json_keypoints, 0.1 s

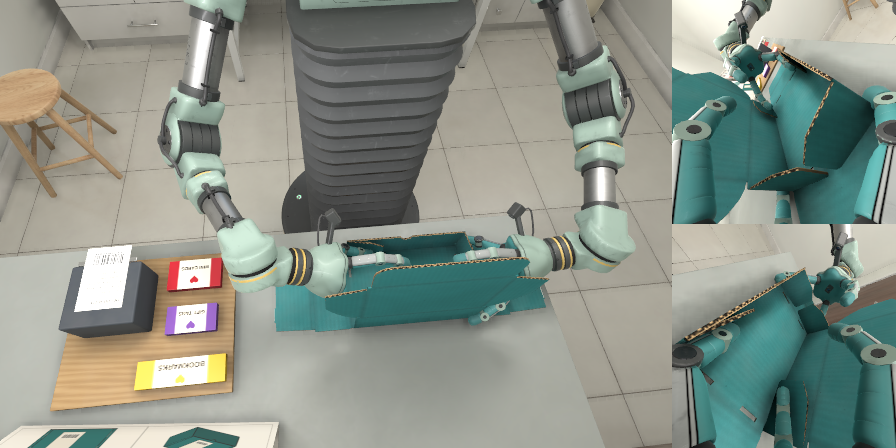R 492 -30 62, 1 88 -47, 87 23 44, 109, tips 0 -63 147, 54 31 147, -54 30 147. L 496 119 57, 2 -97 -26, -87 12 -48, 142, tips 0 95 138, 58 -34 149, -79 -48 140. Base. Camera 708 -139 697, -46 5 -89, 10 100 1
{"right": {"points": [491.0, -136.2, 118.4, 435.7, -45.2, 33.5, 547.6, -15.6, 90.1], "thumb": [0.0, -63.0, 146.7], "index": [54.2, 31.1, 147.0], "middle": [-54.1, 29.7, 146.8]}, "left": {"points": [494.1, 234.8, 88.0, 425.5, 128.3, 17.9, 566.4, 109.6, 95.8], "thumb": [0.0, 94.6, 138.1], "index": [58.4, -33.7, 148.8], "middle": [-79.5, -47.5, 139.6]}, "base": [0.0, 0.0, 0.000]}

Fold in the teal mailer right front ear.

{"right": {"points": [490.1, -127.1, 118.4, 433.2, -36.1, 33.0, 548.5, -6.0, 91.4], "thumb": [0.0, -65.6, 146.4], "index": [54.9, 31.7, 146.9], "middle": [-55.6, 32.9, 146.8]}, "left": {"points": [492.9, 233.5, 83.9, 426.3, 126.2, 15.4, 564.1, 108.9, 91.4], "thumb": [4.0, 81.6, 144.1], "index": [58.1, -33.7, 148.9], "middle": [-70.1, -28.3, 146.6]}, "base": [0.0, 0.2, 0.000]}
